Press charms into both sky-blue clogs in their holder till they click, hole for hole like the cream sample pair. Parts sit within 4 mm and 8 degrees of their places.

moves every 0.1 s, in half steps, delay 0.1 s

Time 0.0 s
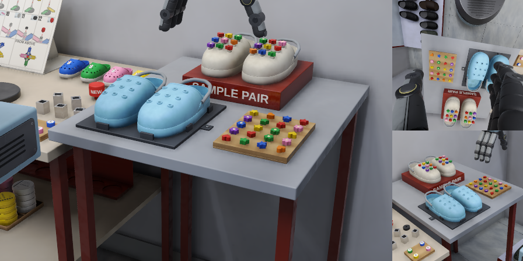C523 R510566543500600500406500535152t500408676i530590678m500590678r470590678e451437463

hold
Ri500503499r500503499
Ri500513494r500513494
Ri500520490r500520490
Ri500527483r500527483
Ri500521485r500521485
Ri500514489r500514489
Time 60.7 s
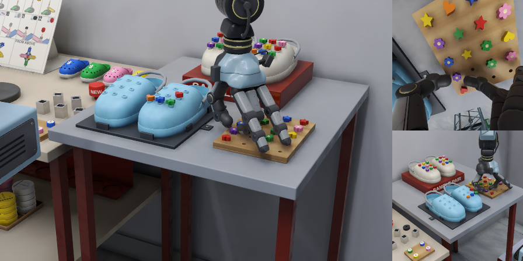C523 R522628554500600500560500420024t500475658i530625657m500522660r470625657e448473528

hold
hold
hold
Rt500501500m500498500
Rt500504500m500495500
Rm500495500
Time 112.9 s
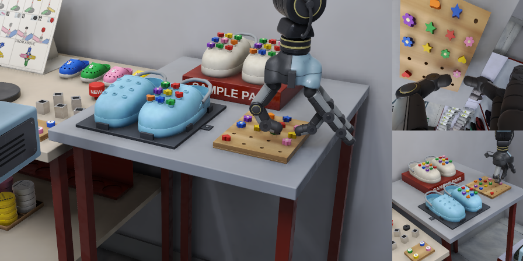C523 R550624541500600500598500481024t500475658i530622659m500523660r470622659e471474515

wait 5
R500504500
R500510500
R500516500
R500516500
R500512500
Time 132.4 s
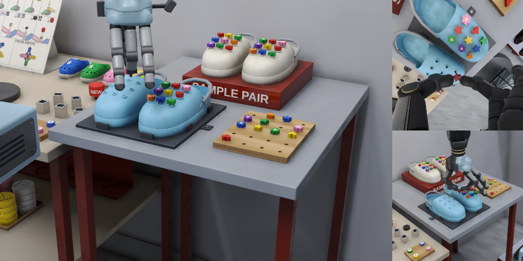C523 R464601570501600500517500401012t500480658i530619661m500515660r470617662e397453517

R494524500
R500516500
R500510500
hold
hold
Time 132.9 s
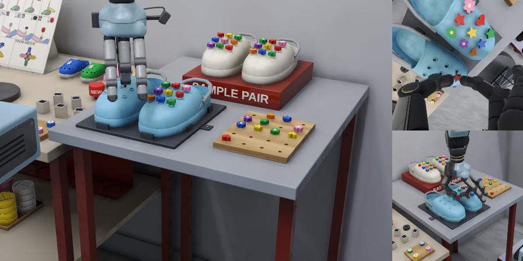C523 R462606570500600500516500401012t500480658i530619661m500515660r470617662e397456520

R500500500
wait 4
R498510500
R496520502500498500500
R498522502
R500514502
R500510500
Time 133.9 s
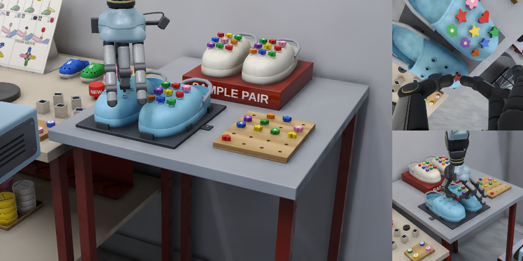C523 R461610571500600500517500401012t500480658i530619661m500515660r470617662e397457522

R498508500
R498510500
R500508500
R500508500
R500508500
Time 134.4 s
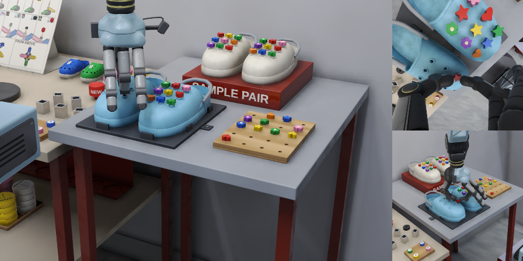C523 R461612571500600500517500401012t500480658i530619661m500515660r470617662e398458523

hold
hold
R502502500r500503497
hold
Rm500497499
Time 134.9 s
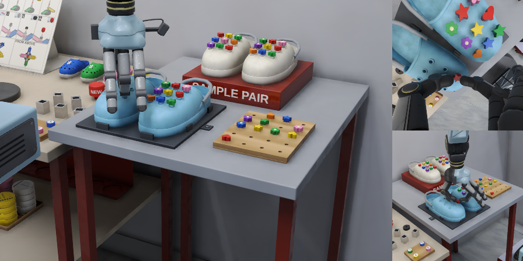C523 R461613571500600500517500401012t500480658i530619661m500515660r470618662e398459523

R500500500t500501499m500499499r500501500
Rt500500499m500499500r500498502
Rt500499500m500501500
hold
R500498500t500498500m500502500
Ri500501500m500503500r500501500
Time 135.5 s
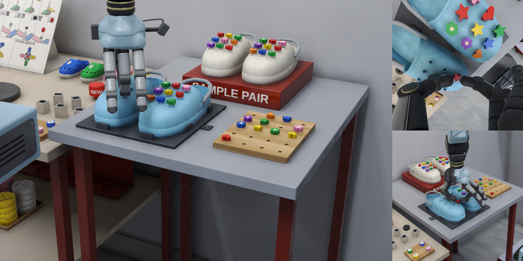C523 R461613571500600500517500401013t500479658i530619661m500515660r470618662e398459523

Rt500495500i500503498m500507500r500503498
Rt500497500i500504497r500504497
R502496500i500504497r500504497
R500494500r500503497
R500490496498500500500
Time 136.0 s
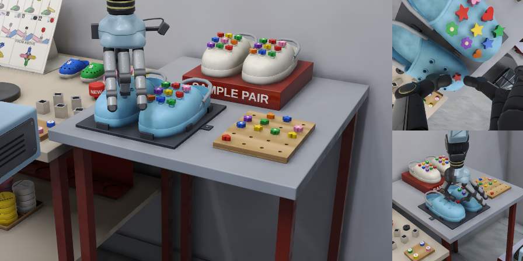C523 R461612571500600500517500401024t500475658i530624657m500522660r470624658e398458523

R501490488496500498500r500501499
R503492482492500498500
R501496476490500499500
R503502480492500500500
R503506484494500500500
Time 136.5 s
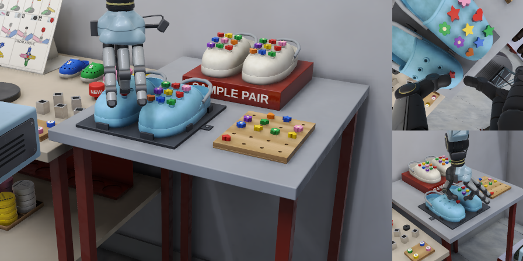C523 R462610567501600495517495402025t500475658i530624657m500523660r470625657e396458523

R501510490
R500514496
R500518500
R500520500
R500522498
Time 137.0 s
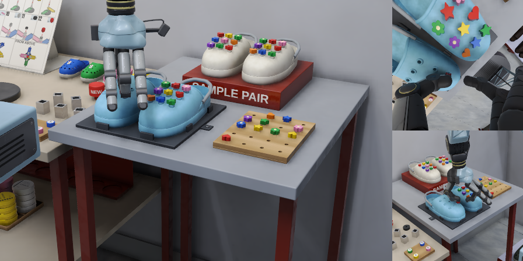C523 R462613566501600494517494402022t500477655i530624657m500523660r470625657e396459524

R500524498t500497505
R500522496t500495506
R500520496t500494507
R500520496t500493508
Rt500492509
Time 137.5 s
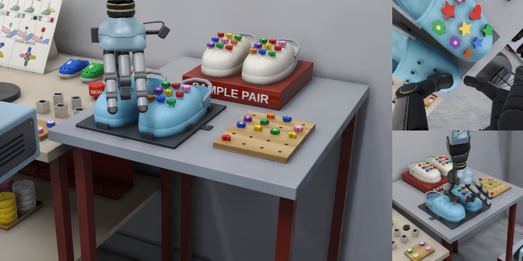C523 R462614566501600495517495402020t500479653i530624657m500523660r470625657e397459524

Rt500491510
R500516496494500500500t500490511
R500502496t500489512
R500486498
R510472501t500489510
R524464503t500491506
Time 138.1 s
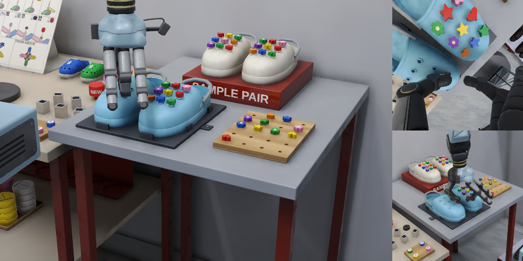C523 R462611565501600494517494402026t500473662i530624657m500523660r470625657e396459523

R554464505500498500500t500500499
R586470507502496500500t500505494
R614482511502494500500t500506493
R630490512502492500500t500505495
R636500512504490500500
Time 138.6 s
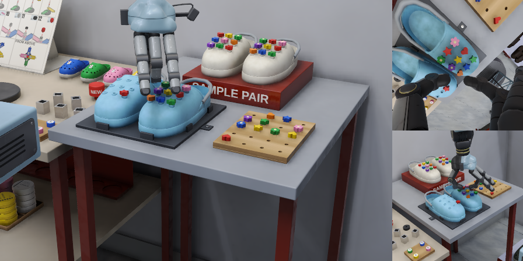C523 R481604567501600494520494402026t500473659i530624657m500523660r470625657e404458524

R638506510506490500500
R636514510506492500500
R634520512506492500500e595550528
R622532511504492500500e589554527
R606540510504494500500e583554523
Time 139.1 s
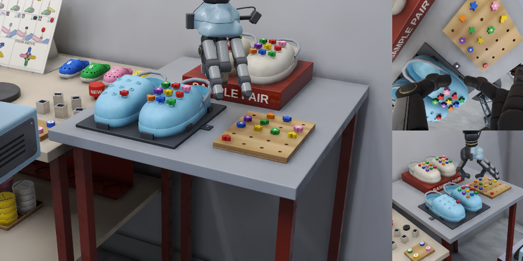C523 R515607570500600498528498404024t500475658i530624657m500523660r470625657e428468531

R580548507504496500500
R556552505
R532550504
R516544503
R504534500
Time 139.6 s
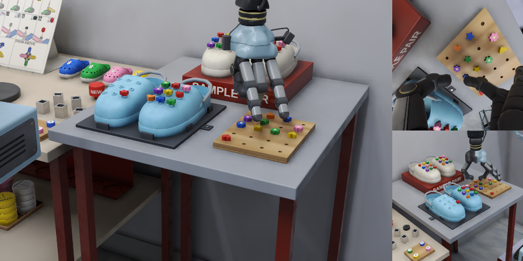C523 R531619572499600499530500405024t500475658i530624657m500523660r470625657e444481536

R502526500
R500518500
R500512500
hold
hold
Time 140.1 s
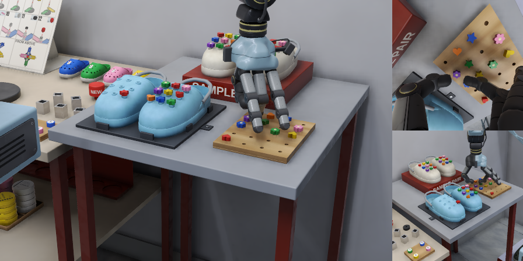C523 R531624572500600500530500405024t500475658i530624657m500523660r470625657e447484537

hold
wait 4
R500506500
R498512500500498500500
R498516500
R500514500
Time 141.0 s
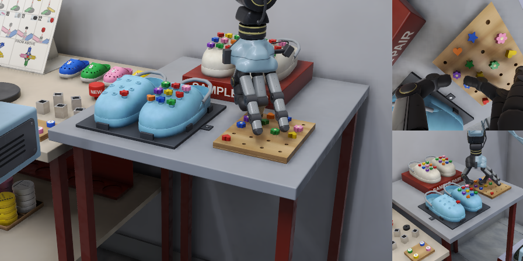C523 R531626572500600500531500405024t500475658i530624657m500523660r470625657e447485537

R500512500
R500510500
R500506500
hold
R500502500
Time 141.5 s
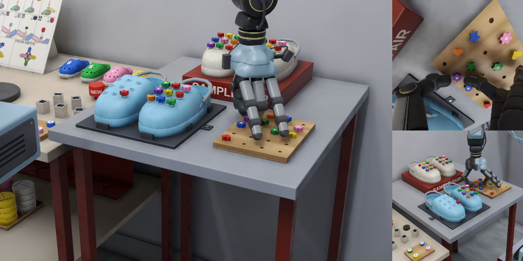C523 R531628572500600500531500405024t500475658i530624657m500523660r470625657e448486538

hold
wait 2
Rm500498500
Rt500504500m500495500
Rm500495500
Rt500504500m500495500
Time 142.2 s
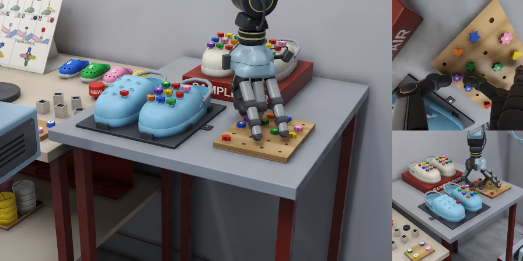C523 R531628572500600500531500405020t500477658i530624657m500520660r470625657e448486538

Rt500504500m500495500
Rm500495500
Rt500504500m500495500
Rt500500499m500498499r500499501
R500500500t500501498i500494505m500496497r500494505
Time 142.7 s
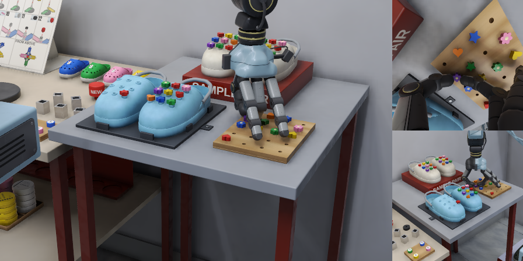C523 R531628572500600500531500405012t500480659i530624657m500515661r470625657e448486538

Ri500493506r500493506
Rt500503498i500492506m500495498r500492506
Ri500492506m500496499r500492506
Ri500492506r500492506
Ri500492505r500492505
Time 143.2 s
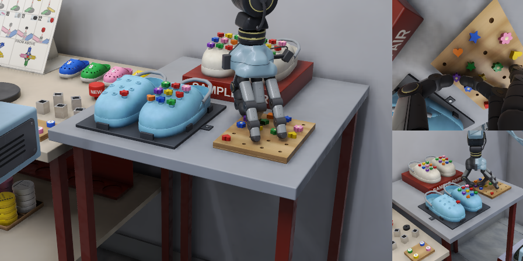C523 R531628572500600500531500405011t500480658i530614665m500514660r470614665e448486538

Ri500503498m500496498r500503498
Ri500503498r500503498
hold
Ri500503498r500503498
hold
Ri500503497r500503497
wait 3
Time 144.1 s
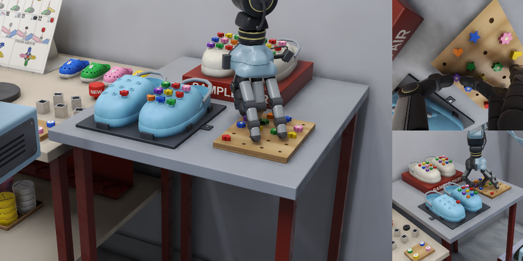C523 R531628572500600500531500405011t500480658i530616663m500514660r470616663e448486538

hold
R500498500
R500494500
R500486500
R500480500
R498466500
R496452500
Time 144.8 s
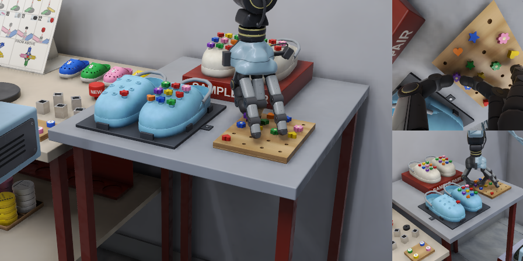C523 R531626572500600500531500405011t500480658i530617663m500514660r470617663e447485538

R484430501500502500500
R466418502500504500500
R432416504500506500500
R400430504500508500500
R377450509500512500500
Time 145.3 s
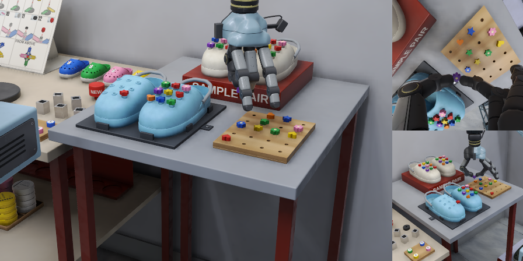C523 R524609572500600500529500404011t500480658i530617663m500514660r470617663e438473532

R367468508498512500500e397454480
R363486508498514502500e399464482
R361494508498514502500e405470480
R363502508500514502500e411474479
R365504508500512500500
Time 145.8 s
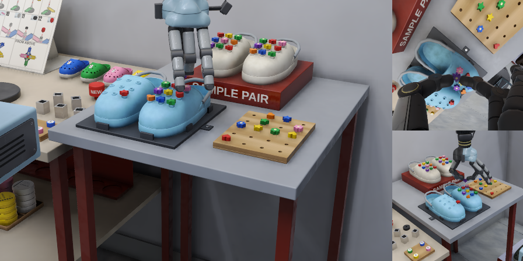C523 R492602574501600500518500402011t500480658i530617663m500514660r470617663e413461526

R371510506500510500500
R383512507498510500500
R402514504498508502500
R420512505500506502500
R440512502
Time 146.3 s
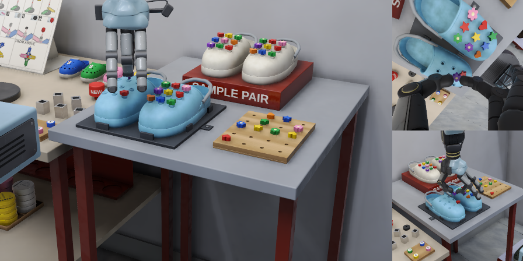C523 R461604576501600500508500400011t500480658i530617663m500514660r470617663e394457521

R454512501
R468512504
R478512503
R490510499
R496508500
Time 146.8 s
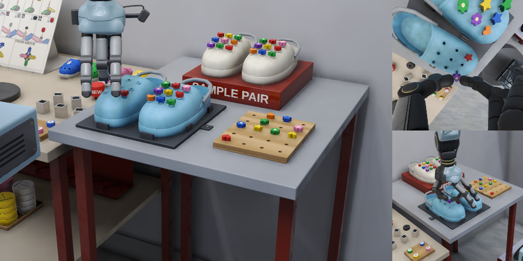C523 R450607576501600500507500400011t500480658i530617663m500514660r470617663e388457520

hold
hold
hold
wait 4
R500506498500502502500
R500512498500502506500
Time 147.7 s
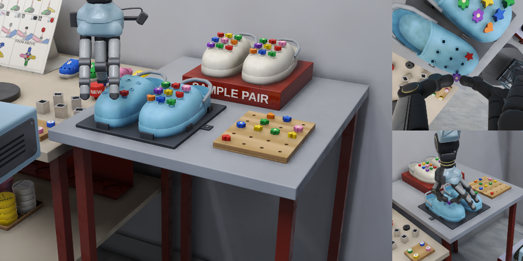C523 R449608576500600500507500400011t500480658i530617663m500514660r470617663e388457520

R500514498
R500512500500500504500
R500510500
R500510500
R502510498
